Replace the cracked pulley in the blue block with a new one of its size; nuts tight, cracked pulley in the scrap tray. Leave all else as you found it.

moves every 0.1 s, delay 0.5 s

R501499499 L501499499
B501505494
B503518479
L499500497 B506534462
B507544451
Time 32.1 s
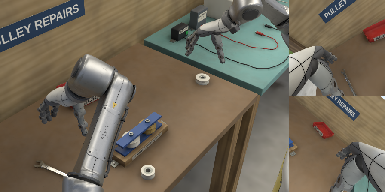C538 R556669521500600500414500550104t509490633i525612635m507613635r489613631e645659545 L453670436500600500586500450104t509510633i525388635m507387635r489387631e475663346

B507544451
B506535460
B504519478
R503501503
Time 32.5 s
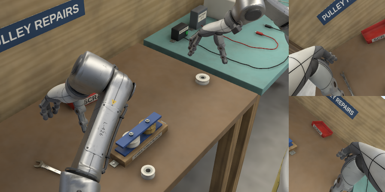C538 R560669520500600499417500555104t509490633i525612635m507613635r489613631e649659538 L452669441500600500583500445104t509510633i525388635m507387635r489387631e468663348

hold
hold
hold
hold
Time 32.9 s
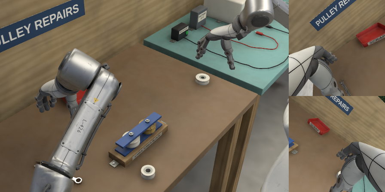C538 R564668513500600500423500564104t509490633i525612635m507613635r489613631e656659522 L448670447500600500576500436104t509510633i525388635m507387635r489387631e454663355

hold
hold
hold
hold
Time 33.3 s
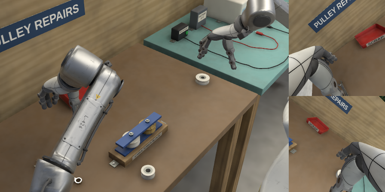C538 R565669514500600500423500564104t509490633i525612635m507613635r489613631e656659522 L449669448500600500577500436104t509510633i525388635m507387635r489387631e455663355

R500494498e498497501 L500495498e500496501
R500488499e498490501 L500488498e500489501
R501481499e498483501 L500480498e500482501
R501476498e497478501 L501475499e500478502
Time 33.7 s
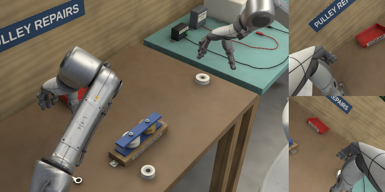C538 R565669514500600500423500564104t509490633i525612635m507613635r489613631e656659522 L448670448500600500577500436104t509510633i525388635m507387635r489387631e455663355

R501471498e496476501 L501471499e501475503
R500473499e495479501 L500474499e501478503
R500480499e496484501 L500481498e500483502
R500483499e498485501 L500483499e500485501
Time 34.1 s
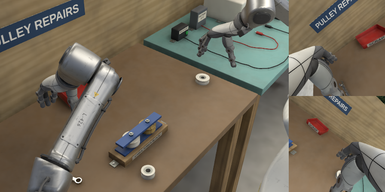C538 R565664514500600500423500564104t509490633i525612635m507613635r489613631e656655522 L448665448500600500577500436104t509510633i525388635m507387635r489387631e455659355

R500483498e498484501 L501482499e500484501
R501482498e498483501 L501482498e500483501
R501479498e498481501 L501479498e500481501
R500478499e498480501 L500479499e500480501
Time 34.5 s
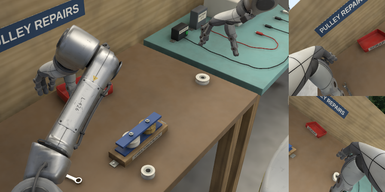C538 R565654514500600500423501564104t509490633i525612635m507613635r489613631e655646522 L448655448500600500577500436104t509510633i525388635m507387635r489387631e455649355

R500478499e497480501 L500479499e500480502
R500479498e498480501 L500479498e500480501
R500478498e498480501 L500478498e500480501
R501480498e499482501 L501480498e500481501
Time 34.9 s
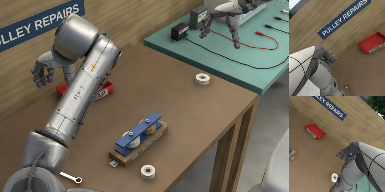C538 R565646514500600500423500564104t509490633i525612635m507613635r489613631e656638522 L448647448500600500577500436104t509510633i525388635m507387635r489387631e455641355

R501486499e501484500 L501486499e500485500
R501493499 L500493499
hold
R500499499
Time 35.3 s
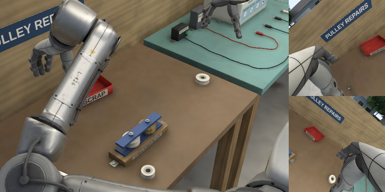C538 R565637514500600500423500564104t509490633i525612635m507613635r489613631e656629522 L448638448500600500577500436104t509510633i525388635m507387635r489387631e455632355

hold
L501499498
hold
Ri499500500m500495500r500499500
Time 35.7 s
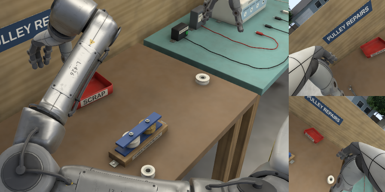C538 R565634514500600500423500564104t509490633i525612635m507613635r489613631e657624522 L448635448500600500577500436104t509510633i525388635m507387635r489387631e455628355

Ri496500500m499469495r499481501
Ri494500500m499443473r499449488
Ri493500499m500447455r500435456
Ri497500500m500472455r501456447
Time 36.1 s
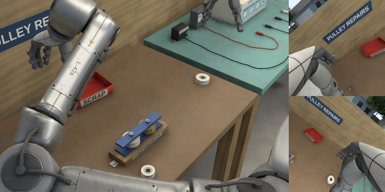C538 R565634514500600500423500564104t509490633i525612635m507613635r489613631e656624522 L448635448500600500577500436104t509510633i525388635m507387635r489387631e455628355

Ri498502499m501492478r502485461
Ri499503499m501498492
Rm500499495r501500493
Rr500501495
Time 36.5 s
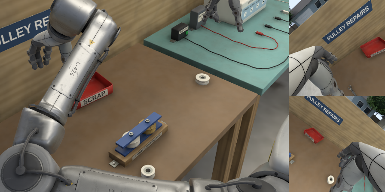C538 R565634514500600500423500564077t509490633i519610635m505555607r488557614e656624522 L448635448500600500577500436104t509510633i525388635m507387635r489387631e455628355

Rm500500498 Lr500501500
Lr499519501
Lr499551488
Li501500500r500565456
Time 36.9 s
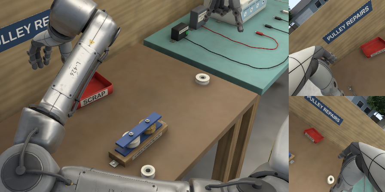C538 R565634514500600500423500564073t509490633i517611635m507547582r490542575e656624522 L448635448500600500577500436104t509510633i525388635m507387635r489387631e455628355

Lr501544447
Lr502515461
hold
Lr501500493
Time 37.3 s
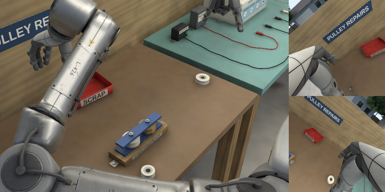C538 R565634514500600500423500564073t509490633i517612634m507547580r489543571e656624522 L448635448500600500577500436104t509510633i525388635m507387635r488414630e455628355

R500499498t501503501i500499501 Lt500497501i500502501m500501500r500499495
R499500497t501507501i500495501 L500504493500503500500t501493501i500505501m500505500
R498501497t502510501i500493501 L498510486500508500500t501491500i500509500m500508500
Rt502510500i500491501 L496518477500514500500t502490500i500508499m500510500
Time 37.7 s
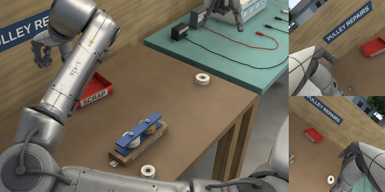C538 R565634514500600500423500564073t509490633i517612634m507547580r489543571e656624522 L448635448500600500577500436104t509510633i526388635m507387635r489457576e455628355

Rt501509500i499490500 L494525469501518500500t502491500i500505499m500510500
R500499497t502509497i500490498 L494531464501521500500t502490500i500505499m500511500
Rt502510494i500490495 L494533461500524499500t502490500i500508500m500511500
Rt502510491i500491492 L493533461500525499500t502490500i500510500m500511500
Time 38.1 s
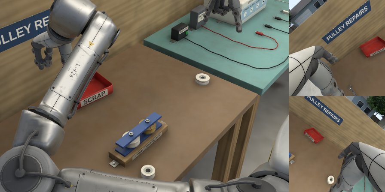C538 R564634514500600499423500564063t510497634i517606635m507547580r489543571e656625522 L448637446500600500573500432093t510503634i526395637m506392635r490456571e454630351

Rt503509491i500491490 L493534461500524499500t501491500i500510500m500510500
Rt502509494i500491493 L493534461500524500500t501497500i500510500m500505500
Rt502509497i501491497 L494533462500524500500t500498500i500505500m500504500
Ri501490499 L494531464500522499500i500501500m500502500
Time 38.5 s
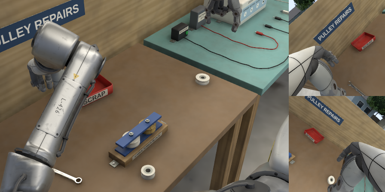C538 R564634513500600500423500564043t512510631i517592633m507547580r489543571e656625522 L445649432500600500549500413069t512490634i526404635m506407635r489456571e454639331

Ri501495500 L495528468500520499500t501487498i499505499m500507498r500500498
Rt500503500i500495500 L496521476500515500500t500499500i500502500m500501500r499500500
Rt500503500i500497500 L498513484499510500500t500501500r500500501
Rt500503500 L500506493499505500500t499505501r500500501
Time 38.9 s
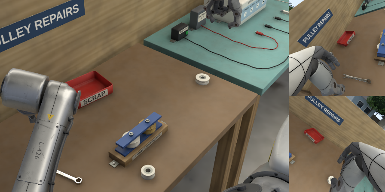C538 R564634513500600499423500564025t515523622i517580624m507547580r489543571e656625522 L442664416499600500516500401051t513483634i526416635m506416635r489456571e459646310

Rt500501500i500498500
Rt500507498i501492497m500500498r500500498 L501499499
Rt500502500i500499500m500501500r499500500
Rm500500501r500500501
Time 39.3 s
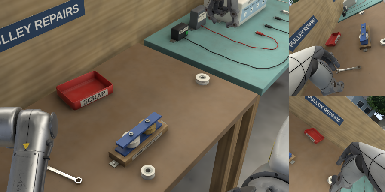C538 R564634513500600500423500564016t516527622i518572624m507547580r489543571e656625522 L440673406500600501493501400045t514479634i525418635m506419635r489456571e463648301

Rr500500501
R502499499
L501498499
R502499499
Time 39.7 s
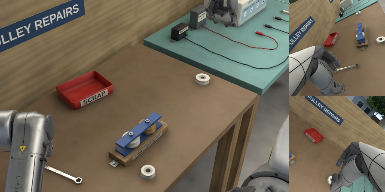C538 R564634513500600500423500564009t517532621i518568622m507547579r489543570e655625522 L440674405500600500492500400047t513481634i526418635m506418635r489456571e463648301

hold
hold
R501499499
R500499498
R499501496498501501500
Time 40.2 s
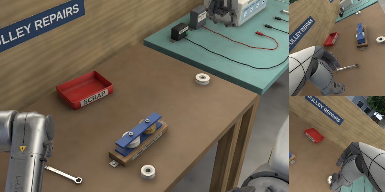C538 R564634513500600500423500564012t516530622i518571624m507547580r489543571e656625522 L440674405500600500492500400047t513481634i526418635m506418635r489456571e463648301

R497504492495502502500e499501501
R495507488493502503500e500499500
R494509484490503503500e499499500
R493511479487505504500e498501500
R491512475484507504500e498499500
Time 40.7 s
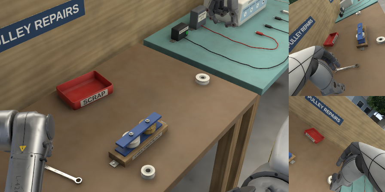C538 R564634513500600499424501565012t516530622i518571624m507547580r489543571e655625522 L440674405500600500492500400047t513481634i526418635m506418635r489456571e463648301

R490513471481509504500e498500501
R490513467477510504500e499500500 L501499499
R491514463474512503500e500500500
R491513461470515501500e499499500
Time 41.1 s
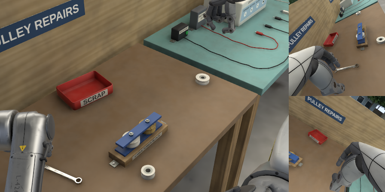C538 R561638505495599485427507568012t516530622i518571624m507547580r489543571e656624522 L440674405500600500492500400047t513481634i526418635m506418635r489456571e463648301

R491511459467518500500e499500500
R491509459464521498500e499501500
R490505459460524495500e497502501
R488500460457526492500e495502502
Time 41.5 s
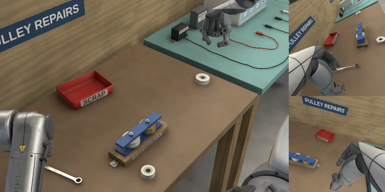C538 R556644491486589456437526573012t516530622i518571624m507547580r489543571e656624522 L440674405500600500492500400047t513481634i526418635m506418635r489456571e463648301

R485497462456528488500e492501504
R482493465454529485500e487501504
R478490469452530481500e483501505
R474488474451531477500e480500506
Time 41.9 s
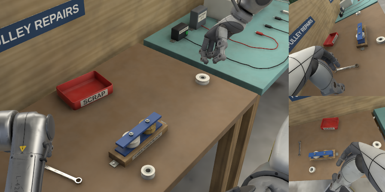C538 R550647472469558424460565565012t516530622i518571624m507547580r489543571e656624522 L440674405500600500492500400047t513481634i526418635m506418635r489456571e463648301

R471489478451532474500e475499505
R468491481452532470500e471498506
R466495484452531466500e467494505
R466501487453531463500e466493504
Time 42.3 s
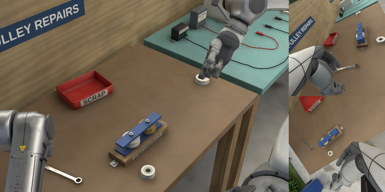C538 R541643457442513420498598517012t516530622i518571624m507547580r489543571e651623524 L440674405500600500492500400047t513481634i526418635m506418635r489456571e463648301

R468508490455531461500e466490501
R471515491457531460500
R473521493460532459500
R476525496462533459500
